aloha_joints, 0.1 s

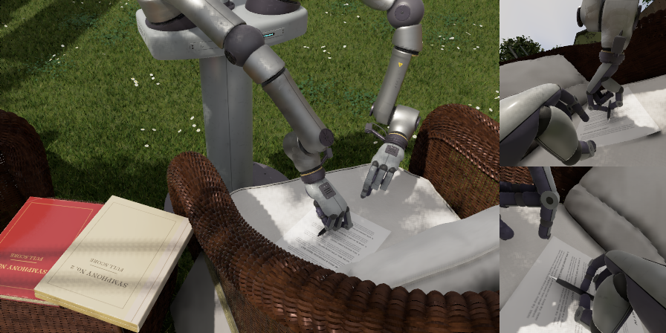R joints -16 112 39 75 -16 -85, 563 89 397, 0 1 -100, 96 27 0, 0, tips 17 40 113, 24 60 114, 6 32 82, -11 28 72. L joints 38 92 80 -88 -52 4, 531 218 452, 24 -47 -85, -65 57 -50, 14, tips 16 -26 137, 25 -76 138, 5 -36 99, -11 -30 88. Camera 1296 -434 1307, -73 29 -62, 37 93 -1
[0.670, 1.610, 1.401, -1.528, -0.915, 0.075, 0.13, 0.016, -0.026, 0.137, 0.025, -0.076, 0.138, 0.005, -0.036, 0.099, -0.011, -0.030, 0.088, -0.286, 1.951, 0.687, 1.316, -0.288, -1.484, 0.00, 0.017, 0.040, 0.113, 0.024, 0.060, 0.114, 0.006, 0.032, 0.082, -0.011, 0.028, 0.072]

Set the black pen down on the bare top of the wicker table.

[0.670, 1.610, 1.401, -1.528, -0.915, 0.075, 0.13, 0.016, -0.026, 0.137, 0.025, -0.076, 0.138, 0.005, -0.036, 0.099, -0.011, -0.030, 0.088, -0.301, 1.915, 0.749, 1.260, -0.302, -1.410, 0.00, 0.017, 0.043, 0.111, 0.024, 0.056, 0.113, 0.005, 0.032, 0.081, -0.011, 0.028, 0.073]
